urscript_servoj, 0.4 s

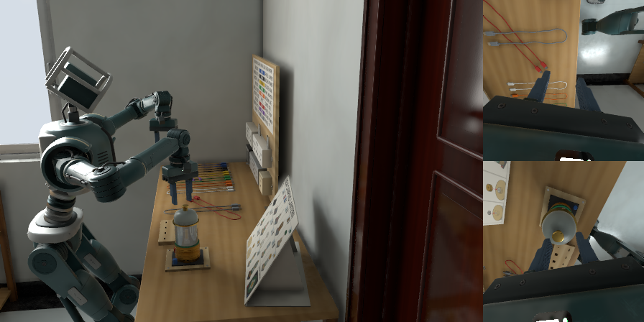R joints 96 62 -80 112 -81 102 112, 412 -274 230, 1 1 -100, -87 -50 -1, 44. L joints 108 60 -80 124 112 -106 142, 341 231 281, 0 0 -100, -97 26 0, 48. Torso joints 372. Base. Camera 440 -1783 805, 11 95 -29, 99 -12 -1
servoj([1.6788, 1.0751, -1.3983, 1.9564, -1.4209, 1.7875, 1.9522]) # right
rq_move(152) # right
servoj([1.8801, 1.0489, -1.4023, 2.1573, 1.9522, -1.8435, 2.4834]) # left
rq_move(144) # left
set_torso([0.372])
set_base([0.000, 0.000, 0.0000])

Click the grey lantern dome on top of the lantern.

servoj([1.7411, 1.2965, -1.3061, 2.1875, -1.2761, 1.8784, 1.9940]) # right
rq_move(69) # right
servoj([1.8796, 1.0490, -1.4022, 2.1586, 1.9528, -1.8426, 2.4847]) # left
rq_move(69) # left
set_base([0.000, 0.000, 0.0001])
